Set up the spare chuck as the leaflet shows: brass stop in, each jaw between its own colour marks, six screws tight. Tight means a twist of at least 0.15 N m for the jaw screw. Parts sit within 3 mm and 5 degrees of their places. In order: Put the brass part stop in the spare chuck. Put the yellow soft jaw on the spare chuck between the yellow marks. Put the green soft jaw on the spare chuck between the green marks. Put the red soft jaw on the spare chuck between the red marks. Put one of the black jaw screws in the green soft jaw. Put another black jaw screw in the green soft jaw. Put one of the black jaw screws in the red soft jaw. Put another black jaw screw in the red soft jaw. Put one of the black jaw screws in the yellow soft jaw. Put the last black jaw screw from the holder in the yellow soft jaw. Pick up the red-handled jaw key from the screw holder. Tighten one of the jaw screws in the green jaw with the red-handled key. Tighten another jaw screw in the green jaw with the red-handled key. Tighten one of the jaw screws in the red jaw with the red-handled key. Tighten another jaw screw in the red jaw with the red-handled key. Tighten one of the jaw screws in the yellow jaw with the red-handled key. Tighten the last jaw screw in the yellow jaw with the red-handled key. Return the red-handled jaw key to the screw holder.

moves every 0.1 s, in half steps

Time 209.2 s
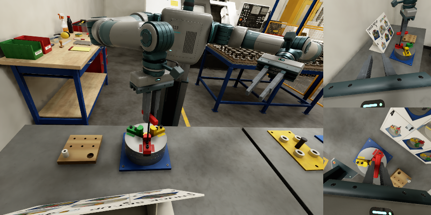C534 R498586358500600500425500433017e443530424 L583555364437554445435500576032e690529457

R500498504500362500500
R500498504500362500500
R499498503500362500500
R497498503500362500500
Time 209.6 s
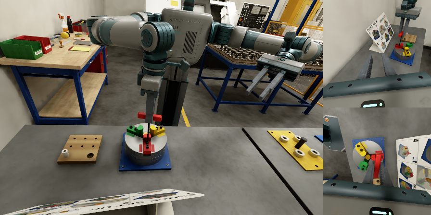C534 R498586359500600500488500401017e443529424 L583555364437554445435500576032e690529457

R497498503500362500500
R497498503500364500500
R497498503500362500500
R497498503500362500500
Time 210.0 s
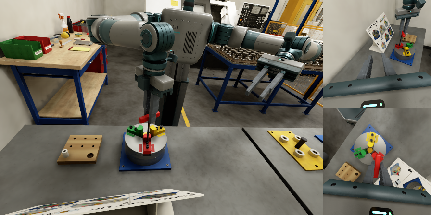C534 R498586359500600500572500431017e443528424 L583555364437554445435500576032e690529457

R497496503500362500500
R497496503500362500500
R497498503500362500500
R497498503500370500500
